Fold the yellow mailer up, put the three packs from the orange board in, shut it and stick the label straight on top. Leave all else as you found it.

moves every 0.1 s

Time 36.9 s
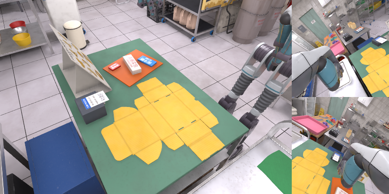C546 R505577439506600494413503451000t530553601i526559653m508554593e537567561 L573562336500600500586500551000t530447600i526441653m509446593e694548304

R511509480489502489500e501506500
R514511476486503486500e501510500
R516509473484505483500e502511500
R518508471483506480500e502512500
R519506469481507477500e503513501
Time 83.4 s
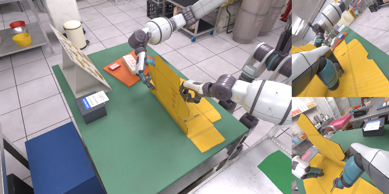C546 R513663436571558460442517421051t521510653i521607655m509555593e568633557 L546678411468595501559520422000t529445600i526444652m509446593e667612326

R511505508493489512500 Li501507497
R509505507495488512500
R507506506496487511500i501497500
R505506506497486511500 Li502508496
R505507505498485511500
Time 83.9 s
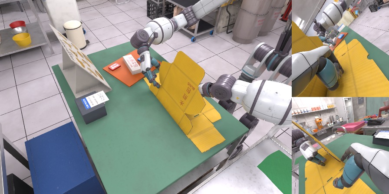C546 R517665440565569469457500410051t521510653i522607654m509555593e571634559 L545678411468595501559520422000t529445600i527444652m509446593e667612326

R504507504499485511500i500496500
R504508504500485511500
R503507503502485511500 Li501508496
R503507502504485511500 L506525497498501497500i501509496
R502506502504486511500
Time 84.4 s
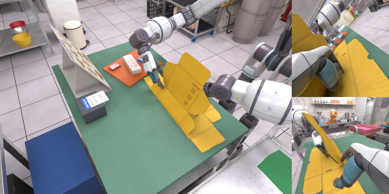C546 R519668443555582486484495401051t521510653i522608654m509555593e567632557 L545678411468595500559520422000t529445600i527444652m509446593e667612326

R502507502503487511500i500494501 L506525497i501510496
R502507501503489509500 Li502512494
R501506500503493505500
R500505500502499500500i500492500
R499504499501505495500
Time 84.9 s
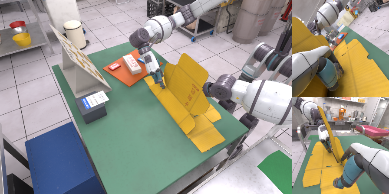C546 R519669443546589495497496400051t521510653i521608655m509555593e565630555 L545678411468595500559520422000t529445600i527445652m509446593e667612326

R497502499500510491500i500491500
R496500498499512488500
R495499498499514487500i501492500
R494498497499514487500
R493497497500515488500i501495500 Li502511495
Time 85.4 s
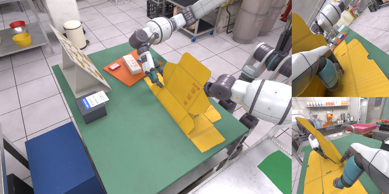C546 R518667442559579482477495403048t521510653i521602655m509555593e568633557 L545678411468595500558520421000t529445600i527445651m509446593e667612326

R493497496501515488500
R491497495502515488500i500499500
R490498494502515487500
R490500493503515487500i500501500
R489501494504514488500i500502500
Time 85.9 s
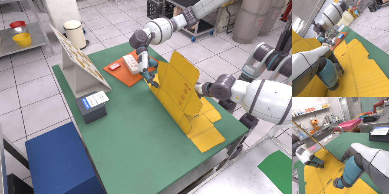C546 R514665439569564465450507414048t521510653i522602655m509555593e570634558 L545678411468595500559520421000t529445600i527445652m509446593e666612326

R486503494505513488500i500502500e496497499
R483506495506511487500i500502500
R481509496508509486500i500502500
R481513499508506488500
R480518509507501494500i500501500
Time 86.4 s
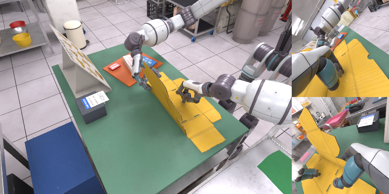C546 R506668439576552461441529425050t521510653i522605655m509555593e566632554 L545678411468595500559520421000t529445600i527445652m509446593e666612326

R482522518505496500500
R484521520503495503500
R487517516502495503500
R493510508 Li502510495
hold
